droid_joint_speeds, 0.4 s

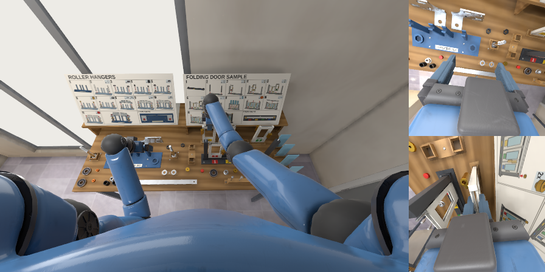R joints -18 41 49 0 -91 -72, 636 -33 202, 0 0 -100, 100 1 0, 14. L joints 21 -4 130 8 -104 -17, 438 320 293, 39 0 -92, 0 -100 0, 94. Torso joints 845. Base. Head 0 58. Camera 100 0 956, 53 0 -85, 0 -100 0

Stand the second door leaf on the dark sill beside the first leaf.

[-0.04, -0.28, 0.67, -0.02, -0.32, 0.04, 1.00, 0.00, 0.00, 0.00, 0.00, 0.00, 0.00, 0.00, 0.000, 0.000, 0.000, 0.000, 0.00, 0.00]
